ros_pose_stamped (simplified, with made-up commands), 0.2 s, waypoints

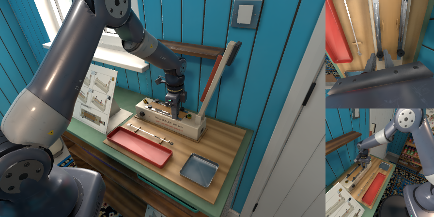R 468 -332 104, 0 0 -100, 93 -36 0, 24. Base. Camera -168 -311 600, 81 4 -59, 1 -100 -6
pose: {position: {x: 0.4681, y: -0.3321, z: 0.1041}, orientation: {x: 0.823, y: 0.567, z: 0.002, w: 0.000}}
gripper: {position: 0.0241}
base: {forward: 0.0000, left: 0.0000, turn_left: 0.000}

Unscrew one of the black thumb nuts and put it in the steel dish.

pose: {position: {x: 0.4683, y: -0.3318, z: 0.1046}, orientation: {x: 0.940, y: 0.342, z: 0.002, w: 0.000}}
